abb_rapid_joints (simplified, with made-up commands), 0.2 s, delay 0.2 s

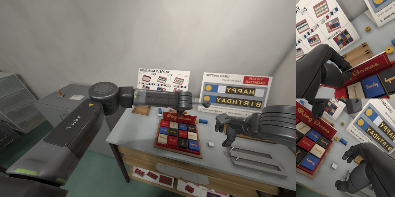R joints 112 60 -99 131 -114 78 -105, 428 -205 172, 0 0 -100, 100 -1 0, 54, tips 15 12 124, 24 81 126, 7 81 125, -10 40 66, -21 39 60. L joints 99 8 -101 81 54 -73 87, 592 -43 111, 9 -3 -100, -99 -8 -9, 0, tips 14 -38 124, 23 -51 126, 6 -53 125, -10 -43 56, -22 -41 51. Torso joints 256. Base. Head 15 31. Camera 117 21 542, 79 22 -58, 26 -97 -2
T_ROB_R: MoveAbsJ [112.4,60.1,-98.7,131.4,-113.9,78.1,-105.0], v10, fine, tool0;
T_ROB_R: g_MoveTo 53.9;
T_ROB_R: Set_thumb [15.2,12.4,124.4];
T_ROB_R: Set_index [24.0,81.3,125.6];
T_ROB_R: Set_middle [6.6,81.2,125.4];
T_ROB_R: Set_ring [-9.9,39.8,66.0];
T_ROB_R: Set_little [-21.1,38.8,59.7];
T_ROB_L: MoveAbsJ [99.4,8.0,-100.5,81.0,54.4,-72.8,87.4], v10, fine, tool0;
T_ROB_L: g_MoveTo 0.0;
T_ROB_L: Set_thumb [14.3,-38.3,124.1];
T_ROB_L: Set_index [23.4,-50.8,125.9];
T_ROB_L: Set_middle [6.0,-52.7,124.5];
T_ROB_L: Set_ring [-10.1,-43.4,55.6];
T_ROB_L: Set_little [-21.9,-41.4,50.9];
Set_torso [256.3];
Set_base [0.0,0.0,0.0];
Set_head [14.8,31.2];

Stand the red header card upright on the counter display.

T_ROB_R: Set_thumb [15.3,12.4,124.4];
T_ROB_R: Set_index [23.9,81.2,125.6];
T_ROB_R: Set_middle [6.6,81.3,125.3];
T_ROB_R: Set_ring [-9.9,39.9,66.0];
T_ROB_R: Set_little [-20.8,38.7,59.7];
T_ROB_L: MoveAbsJ [99.4,7.1,-100.7,80.4,54.6,-73.5,87.1], v20, fine, tool0;
T_ROB_L: Set_thumb [15.9,-49.0,120.4];
T_ROB_L: Set_index [21.9,-44.7,123.9];
T_ROB_L: Set_middle [5.5,-48.8,122.8];
T_ROB_L: Set_ring [-10.2,-43.7,55.3];
T_ROB_L: Set_little [-21.2,-40.6,51.6];
Set_base [0.1,-0.1,0.0];
